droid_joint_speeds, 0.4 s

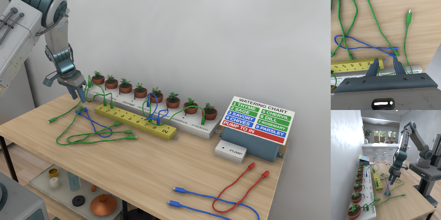R joints 9 43 43 104 -59 40 69, 592 195 100, 28 0 -96, 1 100 1, 41. Torso joints 427. Base. Camera -76 -588 625, 75 42 -51, 51 -86 4

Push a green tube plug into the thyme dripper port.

[-0.14, 0.62, 0.25, -0.96, 0.93, 1.28, -0.77, 0.60, 0.000, 0.000, 0.000, 0.000]
